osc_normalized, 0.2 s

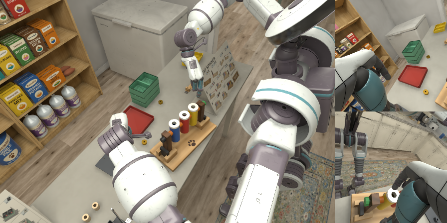R 439 -3 1106, 2 -6 -100, -70 71 -6, 54, tips 21 7 153, 21 109 154, 9 55 93. L 538 429 1154, 15 -15 -98, -77 61 -21, 46, tips 21 -12 153, 21 -103 154, 9 -54 93. Base. Camera 73 762 1907, 38 -53 -76, -85 -53 -6

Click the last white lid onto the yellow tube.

[-0.071, 0.235, -0.087, 0.043, 0.020, 0.216, 0.08, 0.000, 0.000, 0.000, 0.000, 0.000, 0.000, 0.000, 0.000, 0.000, 0.000, 0.000, 0.000, 0.000, 0.000, 0.000, 0.22, 0.000, 0.000, 0.000, 0.000, 0.000, 0.000, 0.000, 0.000, 0.000, 0.000, 0.000, 0.000]
